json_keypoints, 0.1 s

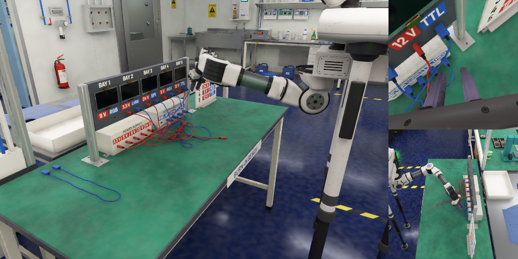R 859 -272 185, 44 -27 -86, -50 -86 1, 26. Base. Camera 165 1074 587, 42 -82 -39, -89 -46 -1
{"arm": {"points": [806.2, -240.3, 287.8, 870.6, -252.4, 184.6, 847.5, -292.0, 185.0]}, "base": [0.0, 0.0, 0.000]}

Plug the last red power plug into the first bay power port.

{"arm": {"points": [794.6, -215.6, 278.6, 855.9, -238.5, 175.4, 826.3, -273.5, 175.8]}}
